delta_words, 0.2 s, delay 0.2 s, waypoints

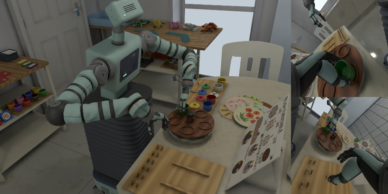R 4 696 836, 0 100 0, 86 0 51, 52, tips 13 7 105, 20 72 105, 5 72 105. L 153 791 1129, 0 100 0, 25 0 97, 48, tips 13 -8 105, 21 -68 105, 6 -69 105. Base. Camera 1637, -4 53 85, 100 7 0

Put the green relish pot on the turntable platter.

R right 0 tipaway 0 close 1t500500500i501501500m500500500 L left 1 down 2 away 1 tipaway 0 close 15t500492500i499504500m500504500 B500500500
